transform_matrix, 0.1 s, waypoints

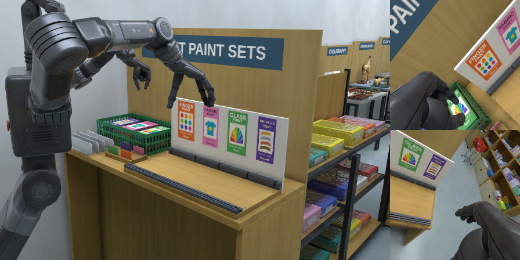R 383 -326 405, 0 0 -100, 100 0 0, 96, tips 15 -12 123, 21 106 124, 4 106 125, -13 107 122, -28 104 102. L 430 310 360, 3 10 -99, -98 -19 -5, 8, tips 15 -30 125, 15 -63 126, 6 -44 75, -10 -40 66, -21 -39 59. Base. Camera -43 -1303 613, 40 88 -26, 91 -41 2
right matrix: 0.000 1.000 0.000 0.383 1.000 0.000 0.003 -0.326 0.003 0.000 -1.000 0.405; gripper: 0.096; thumb: 0.015 -0.012 0.123; index: 0.021 0.106 0.124; middle: 0.004 0.106 0.125; ring: -0.013 0.107 0.122; little: -0.028 0.104 0.102
left matrix: 0.193 -0.981 0.030 0.430 -0.977 -0.189 0.099 0.310 -0.091 -0.048 -0.995 0.360; gripper: 0.008; thumb: 0.015 -0.030 0.125; index: 0.015 -0.063 0.126; middle: 0.006 -0.044 0.075; ring: -0.010 -0.040 0.066; little: -0.021 -0.039 0.059
base: 0.000 0.000 0.000

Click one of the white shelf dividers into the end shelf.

right matrix: 0.000 1.000 -0.001 0.383 1.000 0.000 0.001 -0.327 0.001 -0.001 -1.000 0.404
left matrix: 0.241 -0.970 0.036 0.358 -0.968 -0.238 0.085 0.375 -0.074 -0.056 -0.996 0.377; index: 0.015 -0.064 0.125; middle: 0.006 -0.044 0.074
